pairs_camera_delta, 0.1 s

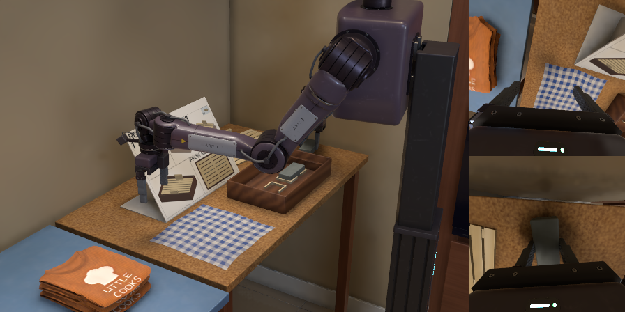R 290 -41 2490, 1 91 41, 92 16 -36, 48. L -228 95 1820, 0 91 41, 38 -38 84, 110. Base. Camera 1002, 0 -91 -41

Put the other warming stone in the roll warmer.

R: position x=+0 y=-13 z=-5 rotation rx=+0.0 ry=+0.0 rz=+0.1 grip=-10 | L: position x=+0 y=+0 z=+0 rotation rx=+0.1 ry=+0.0 rz=+0.0 | base forward=+0 left=+0 turn_left=+0.0
